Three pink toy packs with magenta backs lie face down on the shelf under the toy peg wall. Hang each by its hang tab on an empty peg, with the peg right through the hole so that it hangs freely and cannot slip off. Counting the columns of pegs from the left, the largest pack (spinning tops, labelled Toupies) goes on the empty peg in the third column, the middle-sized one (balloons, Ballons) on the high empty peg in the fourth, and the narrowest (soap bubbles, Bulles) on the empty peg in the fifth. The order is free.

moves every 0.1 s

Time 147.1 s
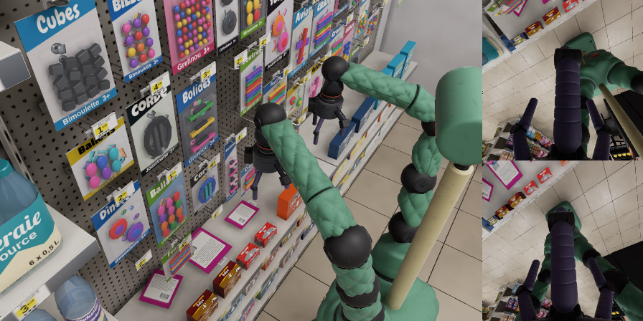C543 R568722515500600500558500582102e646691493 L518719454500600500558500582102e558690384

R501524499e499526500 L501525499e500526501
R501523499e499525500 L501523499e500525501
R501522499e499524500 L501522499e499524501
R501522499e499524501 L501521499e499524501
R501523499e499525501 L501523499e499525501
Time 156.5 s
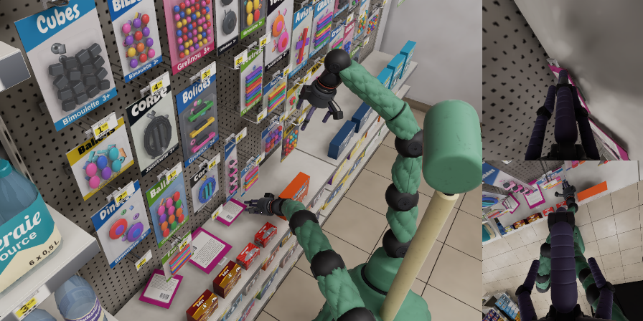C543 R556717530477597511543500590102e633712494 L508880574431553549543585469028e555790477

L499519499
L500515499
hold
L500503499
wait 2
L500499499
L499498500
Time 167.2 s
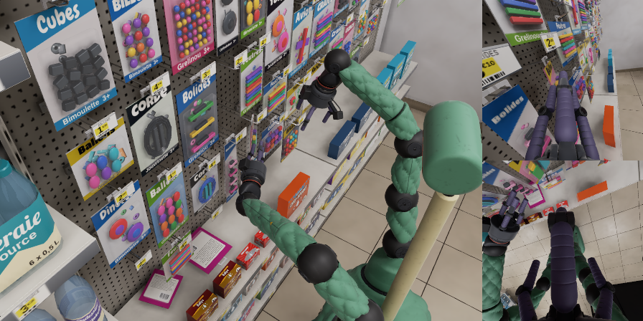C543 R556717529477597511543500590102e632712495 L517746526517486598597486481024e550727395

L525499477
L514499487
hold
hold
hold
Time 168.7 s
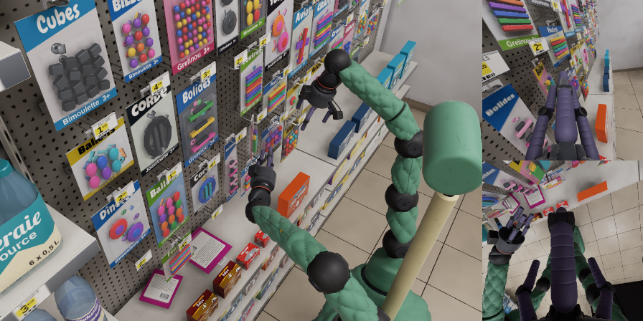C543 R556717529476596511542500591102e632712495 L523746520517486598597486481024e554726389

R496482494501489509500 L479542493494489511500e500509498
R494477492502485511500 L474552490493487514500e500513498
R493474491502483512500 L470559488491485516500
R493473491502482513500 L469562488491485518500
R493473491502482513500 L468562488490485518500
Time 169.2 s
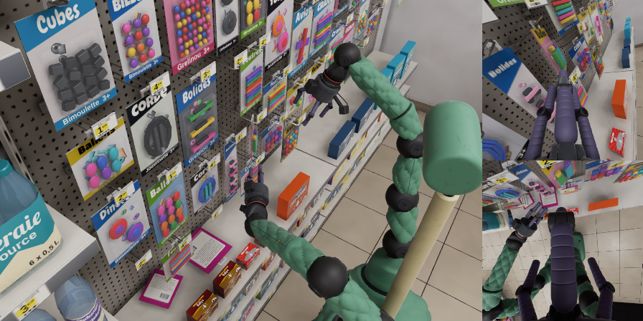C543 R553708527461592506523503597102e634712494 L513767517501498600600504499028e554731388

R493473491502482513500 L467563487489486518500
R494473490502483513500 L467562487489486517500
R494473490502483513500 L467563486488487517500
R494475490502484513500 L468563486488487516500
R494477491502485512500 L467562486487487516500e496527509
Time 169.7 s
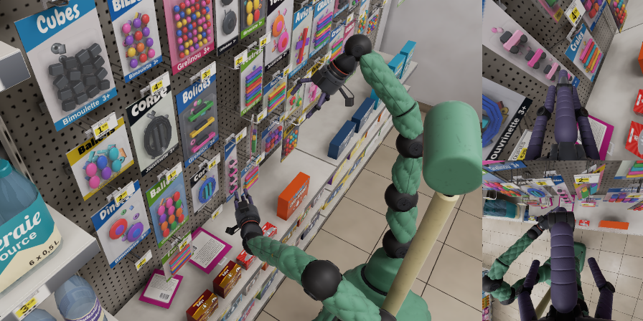C543 R550698523444583496497503600102e633713495 L499794511481512597594530515028e551738391

R495480492502487510500 L467563485486487516500
R497483494502490508500 L466562485486488516500
R499489496501494505500 L466561484485488515500
R500494497 L465561484484489514500e487527515
R501497498500499501500 L464559484484489514500e481522517
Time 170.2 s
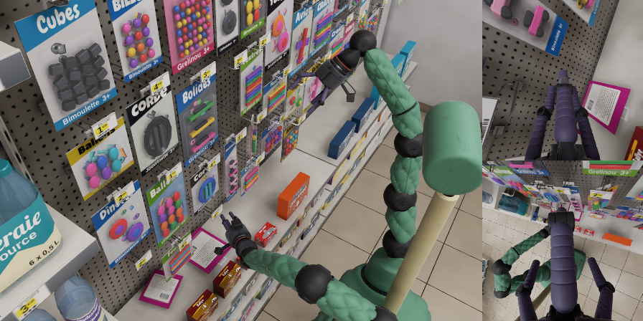C543 R549692521437577490484500599102e632713495 L485820505461525589582553521028e548750395

L462559483483489514500e478523519
L461557482483489515500e478525519
L459555481482489515500e478527519
R501499499 L458552481482489515500e476527520
L456549481481489514500
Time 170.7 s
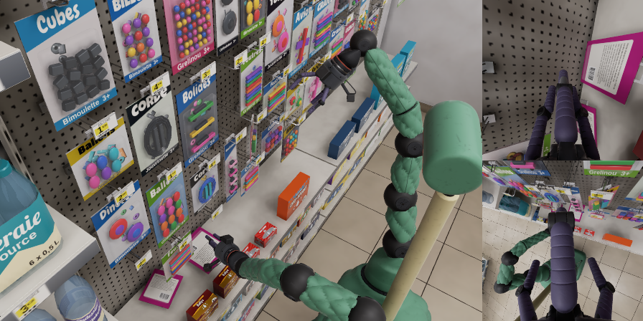C543 R549692521436576490484500599102e633713495 L469844498443536574567573516028e539760403

L454546480481490514500
L453543479481490514500
L450540476481490514500
L448536474481489513500
L445531470481489510500
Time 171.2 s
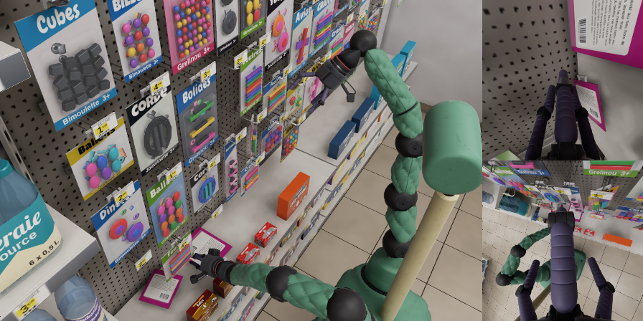C543 R549692521436576490484500599102e633712495 L449863488427541554550586502028e530773409

L443526467481488508500
L441519463481489504500
L442513462483489501500
L449505465487491499500
L459499471491493497500
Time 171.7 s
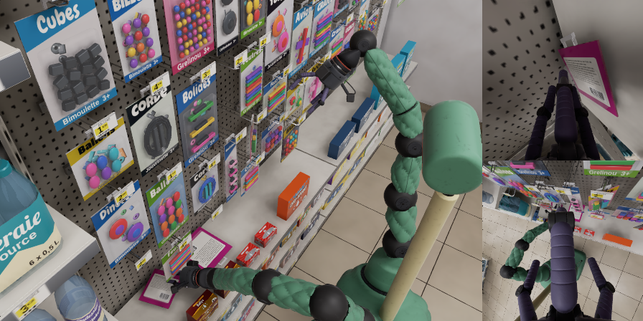C543 R549692521436576490484500599102e633712495 L426872474418548532547587487028e520781411

L472496480494495497500
L482495487
L491496493
L496497496500499499500
hold
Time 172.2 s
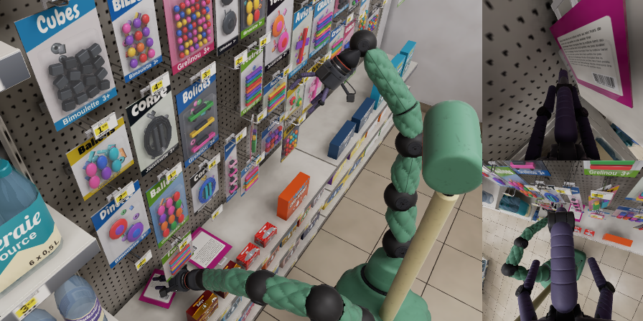C543 R549692521436576490484500599102e633712495 L418871468419552526550585484028e516780410

hold
hold
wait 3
R502499500 L500497501
hold
hold
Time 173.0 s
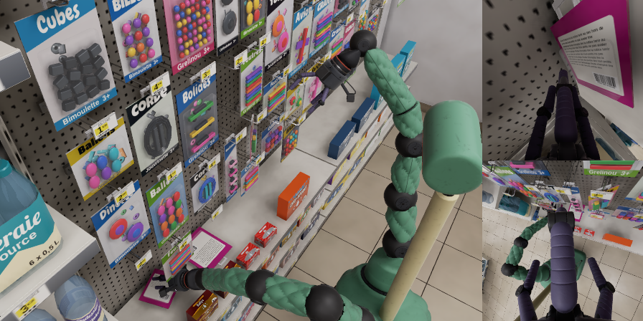C543 R549692521436576490484500599102e633712495 L418871468419553525551585485028e516780410

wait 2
L502504500
L502509500500499500500
L502514500
L501513499
L502509498500498500500
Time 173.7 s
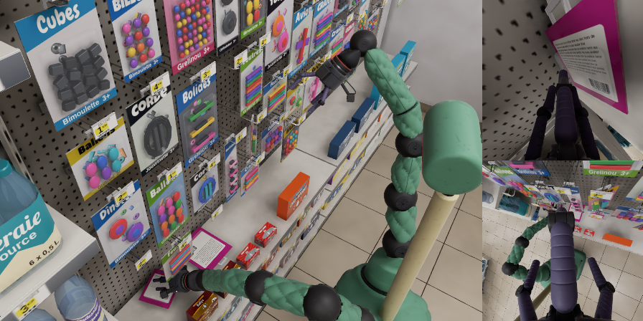C543 R549692521436576490484500599102e633712495 L418875468419553525551585485028e516783411

L502503497500496500500
L502499495500493501500
L503499493500490500500
L504499491500486500500
L504499488500482500500
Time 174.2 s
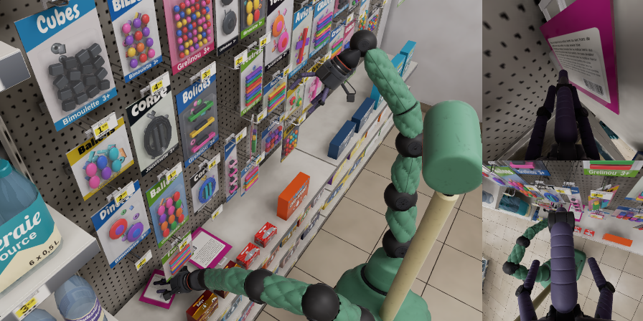C543 R549692521436576490484500599102e633712495 L419876466417553516552585490028e515783413

L505499487500480500500
L505499486500479500500e502506516
L505499486499479500500
L505499486500479500500
L505499487500480500500
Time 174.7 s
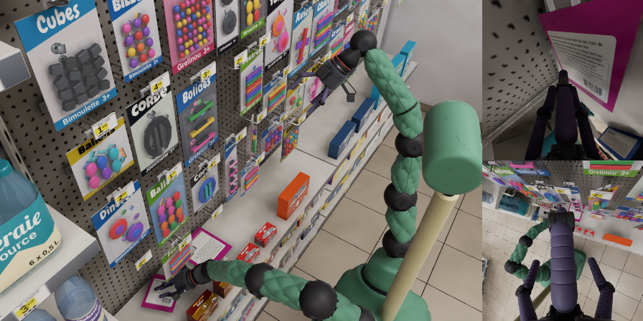C543 R549692521436576490484500599102e633713495 L420876461415553492552585505028e516784419

L505499488500482500500
L504499490500485500500
L503498491500487500500
L502493494
L502488498
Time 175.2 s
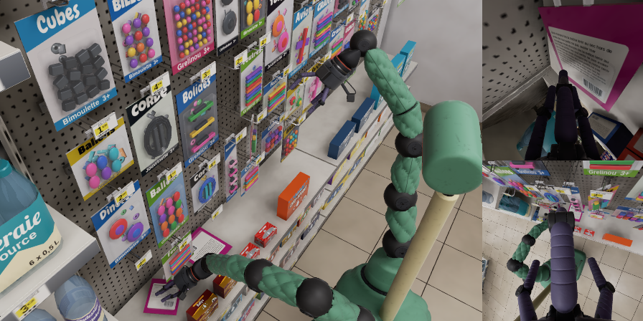C543 R549692521436576490484500599102e633713495 L422876457419553474550585517028e515786424

L506487506
L512490515500501500500
L519495525500502500500
L524496533500503500500
L527499537500503500500
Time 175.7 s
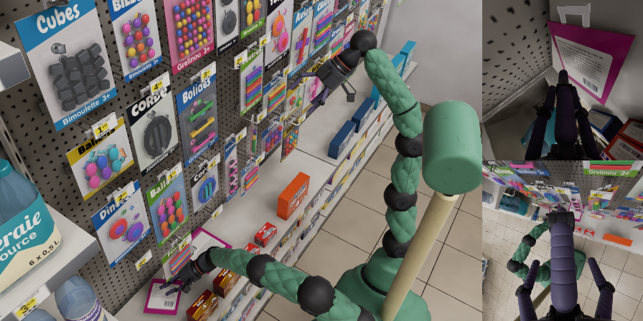C543 R549692521436576490484500599102e633713495 L427873464419553475550585516028e518783427

L528500538500503500500e513505522
L525502533e513508520
L520501527500502500500
L514500518
L509500511
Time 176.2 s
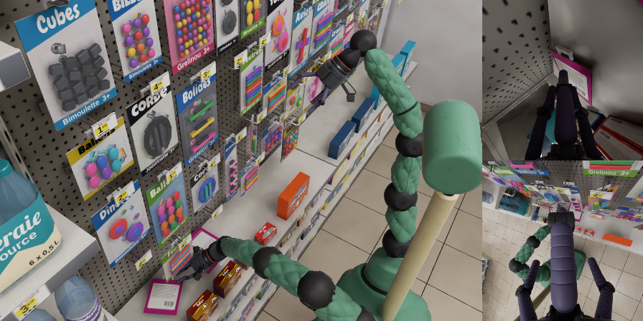C543 R549692521436576490484500599102e634712495 L436874477418553477551585514028e522785435

L505499505500501500500
L502499502
hold
hold
hold
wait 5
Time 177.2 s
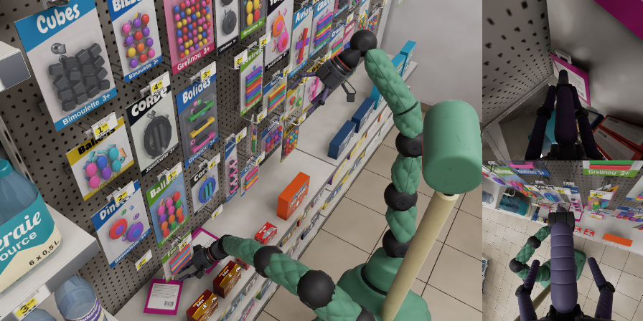C543 R549692521436576490484500599102e634712495 L437874479418553478551585514028e523785436

L504500494501496498500
L509501488502493496500
L515502482503488493500
L518504479503486492500
L516511482502487492500
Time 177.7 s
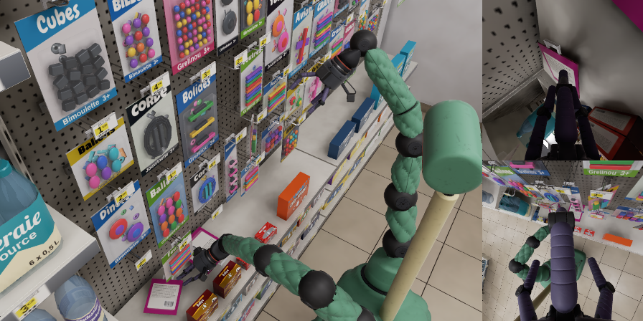C543 R549692521436576490484500599102e634712495 L442876473425559470555581523028e523783435

L512518486502491494500
L508520491501494496500
L505517493
L501509496
L497504498
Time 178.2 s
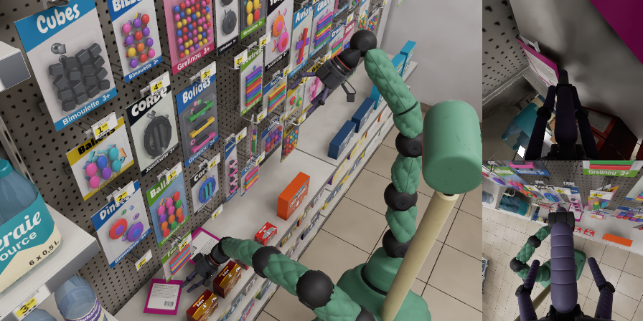C543 R549692521436576490484500599102e634712495 L444883470430563465556578528028e522786436

L490500500
L484499501
L480499502
L478498503
L479498502
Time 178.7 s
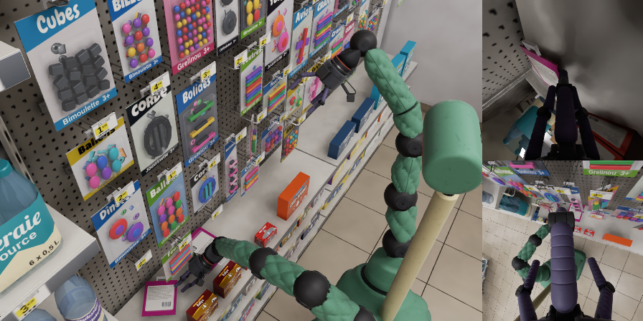C543 R549692521436576490484500599102e634712495 L437883471431563465557578528028e519789436

L483497501
L492492500500504502500
L501486501499508504500e506492492
L505481505499514506500
L505480510498518507500
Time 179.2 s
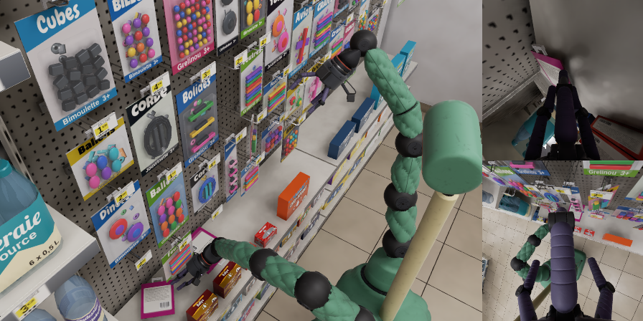C543 R549692521436576489484500599102e633713495 L435879472425560472556580522028e519788434

L502483512498518507500
L500487512498515506500
L499491508499511505500
L499493505
L500496502500504502500
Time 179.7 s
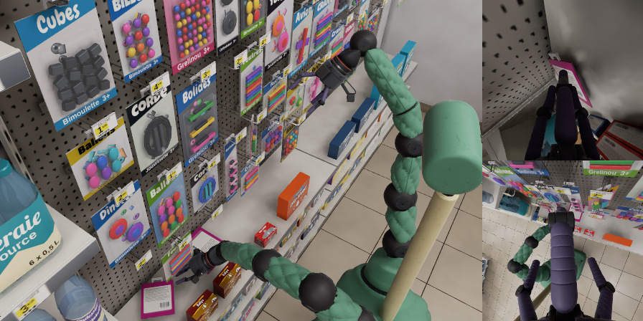C543 R549692521436576489484500599102e633713495 L435875476417553485552585510028e522784431

hold
hold
L500498500500500500500
hold
hold
hold
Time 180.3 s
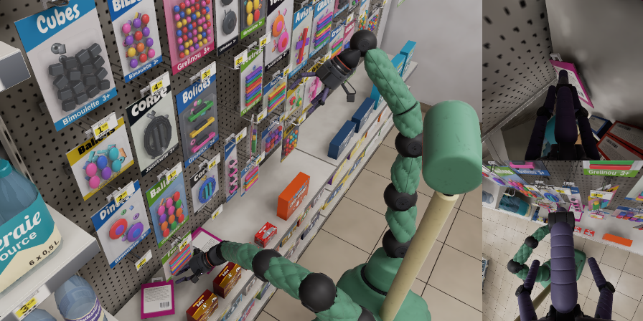C543 R549692521436576490484500599102e633713495 L435875476416553485552585509028e522784431

L499507499
L498516498500501500500
L498524498
L499524499
L500520500
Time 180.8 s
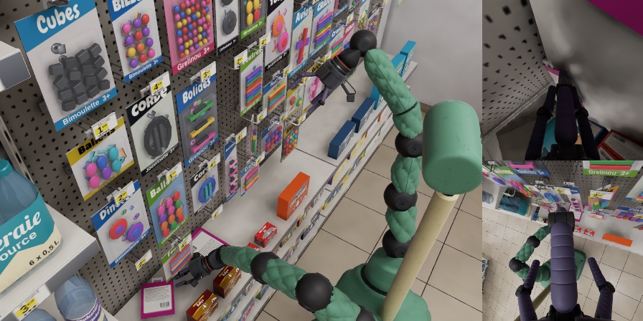C543 R549692521436576490484500599102e633713495 L434882476416553486552585509028e521789432

L500516499
hold
L501504499
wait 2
L500499500
L499498499
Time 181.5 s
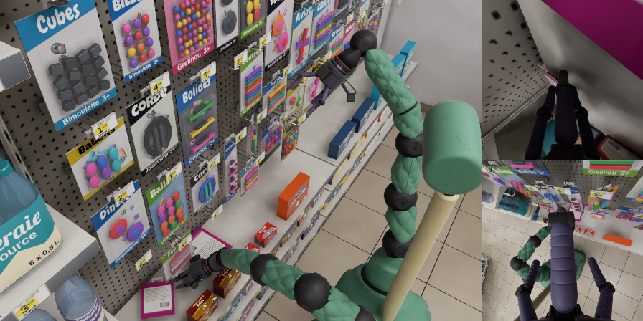C543 R549692521436576490484500599102e633713495 L434885476416553486552585509028e520792433

L495498499
L490497498
L486498497
L486498497
L491498498
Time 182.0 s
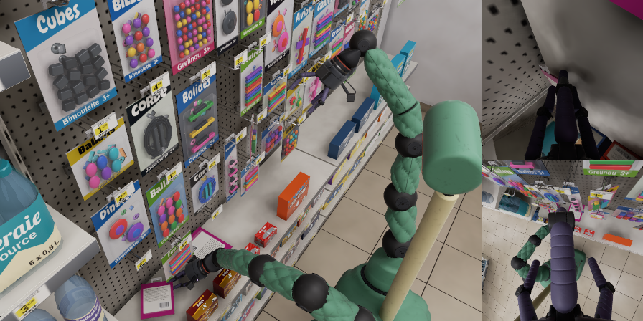C543 R549692521436576490484500599102e633713495 L429885475416553486552585509028e519793432

hold
hold
L500498499500500500472
hold
hold
hold
